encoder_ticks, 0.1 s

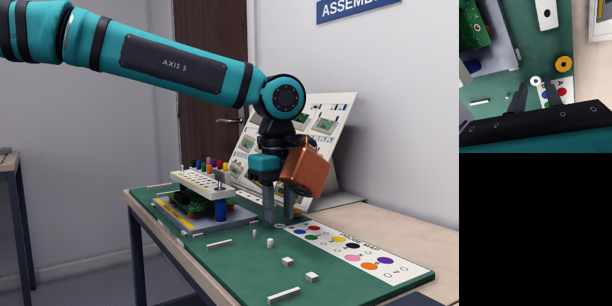R joints 21 0 108 0 72 73, 602 -212 36, 0 0 -100, 100 -7 0, 34. Camera 178 -729 265, 51 84 -16, 85 -52 -3
2291,2044,3277,2048,2869,2873,34

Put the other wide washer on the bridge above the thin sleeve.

2291,2048,3287,2048,2856,2874,34
